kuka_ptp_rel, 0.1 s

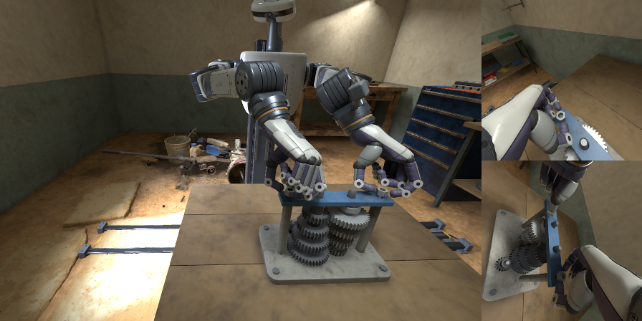R joints 87 10 -72 37 77 -57 -34, 806 -95 159, 26 -19 -95, 61 79 0, 13, tips 17 27 106, 17 67 108, 7 43 74, -10 40 66, -22 39 59. L joints 87 -2 -79 35 37 -84 113, 802 85 158, 37 -15 -92, -37 -93 0, 13, tips 17 -27 107, 17 -67 108, 6 -43 74, -10 -40 66, -21 -39 60. Torso joints 604. Base. Camera 1124 -206 386, -90 6 -43, 5 100 3

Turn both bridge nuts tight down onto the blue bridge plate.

R: PTP_REL {A1 0.06, A2 -0.32, A3 0.00, A4 -0.36, A5 -0.04, A6 0.03, A7 -0.03}
R: GRIP(13.1)
L: PTP_REL {A1 -0.01, A2 0.05, A3 0.01, A4 0.05, A5 0.01, A6 0.00, A7 0.00}
L: GRIP(13.5)
